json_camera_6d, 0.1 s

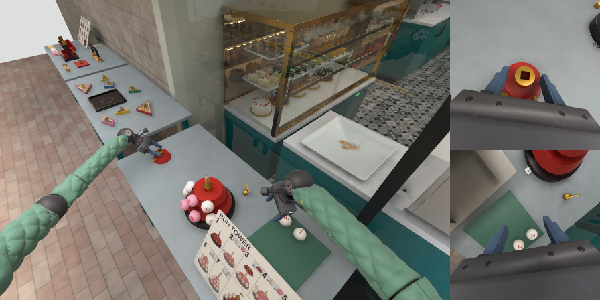R 184 229 871, -24 59 77, -21 -81 55, 72. L -399 4 1363, 77 41 49, 10 69 -72, 64. Base. Camera 998, -1 -72 -69
{"right": {"position": [0.184, 0.229, 0.871], "rotation": [-0.949, 0.029, -0.315, -0.208, -0.808, 0.551], "gripper": 0.072}, "left": {"position": [-0.399, 0.004, 1.363], "rotation": [0.635, -0.600, -0.486, 0.097, 0.687, -0.720], "gripper": 0.064}, "base": [0.000, 0.000, 0.000]}

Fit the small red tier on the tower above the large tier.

{"right": {"position": [0.184, 0.229, 0.871], "rotation": [-0.949, 0.029, -0.315, -0.208, -0.808, 0.551], "gripper": 0.072}, "left": {"position": [-0.400, 0.005, 1.363], "rotation": [0.636, -0.600, -0.486, 0.096, 0.686, -0.721], "gripper": 0.024}, "base": [0.000, 0.000, 0.000]}
